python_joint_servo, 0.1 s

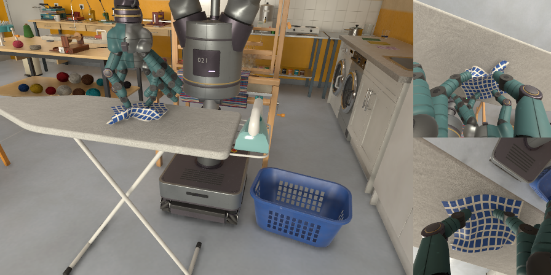R joints 9 47 4 116 -61 27 -68, 579 -207 908, 0 0 -100, -49 87 0, 60, tips 0 -45 232, 37 165 206, 0 43 234, -37 159 211. L joints -29 64 -10 77 -13 49 141, 736 -133 1015, 0 0 -100, 31 -95 0, 60, tips 0 46 232, 37 -161 210, 0 -43 235, -37 -164 206. Torso joints 246. Camera 1642 345 1340, -87 -19 -46, -23 97 3
right.servo_j([0.161, 0.825, 0.075, 2.033, -1.063, 0.463, -1.192])
right.gripper.move(0.060)
right.move_thumb(0.000, -0.045, 0.232)
right.move_index(0.037, 0.165, 0.206)
right.move_middle(0.000, 0.043, 0.234)
right.move_ring(-0.037, 0.159, 0.211)
left.servo_j([-0.511, 1.109, -0.172, 1.345, -0.221, 0.851, 2.468])
left.gripper.move(0.060)
left.move_thumb(0.000, 0.046, 0.232)
left.move_index(0.037, -0.161, 0.210)
left.move_middle(0.000, -0.043, 0.235)
left.move_ring(-0.037, -0.164, 0.206)
torso.move(0.246)

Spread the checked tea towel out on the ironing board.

right.servo_j([0.158, 0.812, 0.051, 2.060, -1.070, 0.438, -1.148])
right.gripper.move(0.062)
right.move_thumb(0.000, -0.046, 0.232)
right.move_middle(0.000, 0.044, 0.235)
right.move_ring(-0.037, 0.165, 0.206)
left.move_index(0.037, -0.166, 0.205)
left.move_ring(-0.037, -0.164, 0.207)
